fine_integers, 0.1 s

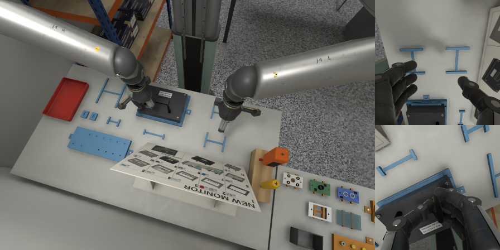R 331 -107 104, -4 -9 -100, -35 -93 10, 9, tips 0 -14 145, 23 5 146, 0 12 148, -23 7 146. L 330 226 129, -1 0 -100, 99 -11 -1, 69, tips 0 44 145, 23 -43 147, 0 -43 147, -23 -43 147. Base. Camera 621 170 789, -33 -11 -94, -26 96 -2
33136,-10741,10392,29995,-5430,-397,862,0,-1402,14516,2303,477,14608,0,1230,14765,-2303,664,14614,32973,22610,12941,-23316,-20941,53,6884,0,4401,14507,2303,-4252,14689,0,-4252,14689,-2303,-4252,14689,0,0,0

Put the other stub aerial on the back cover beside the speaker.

32178,-9568,9940,30243,-4113,-507,0,0,-998,14372,2303,488,14606,0,708,14551,-2303,676,14612,32979,22622,12942,-23311,-20938,49,6915,0,4447,14508,2303,-4249,14688,0,-4250,14688,-2303,-4250,14688,2,-6,-1
